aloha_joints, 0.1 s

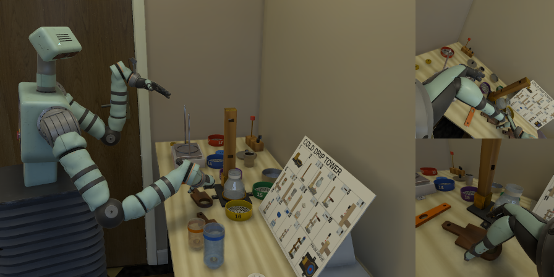R joints 20 36 0 98 79 -74 44, 534 -265 853, 2 58 -81, 100 -3 1, 61, tips 13 -11 103, 13 89 104, 5 37 62. L joints 54 -3 7 130 82 -145 153, 483 47 1166, 24 -94 -25, -86 -33 40, 81, tips 13 10 103, 18 -89 104, 3 -90 105. Torso joints 238. Base. Camera -35 -1525 1570, 40 85 -35, 91 -42 0
[0.940, -0.055, 0.122, 2.273, 1.428, -2.531, 2.673, 1.00, 0.013, 0.010, 0.103, 0.018, -0.089, 0.104, 0.003, -0.090, 0.105, 0.356, 0.632, 0.000, 1.716, 1.380, -1.293, 0.773, 0.76, 0.013, -0.011, 0.103, 0.013, 0.089, 0.104, 0.005, 0.037, 0.062, 0.238, 0.000, 0.000, 0.000]

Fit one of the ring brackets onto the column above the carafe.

[0.940, -0.054, 0.123, 2.272, 1.428, -2.530, 2.672, 1.00, 0.013, 0.010, 0.103, 0.018, -0.089, 0.104, 0.003, -0.090, 0.105, 0.357, 0.611, -0.020, 1.704, 1.349, -1.281, 0.772, 0.67, 0.013, -0.006, 0.104, 0.013, 0.083, 0.105, 0.005, 0.037, 0.062, 0.238, 0.000, 0.000, 0.000]
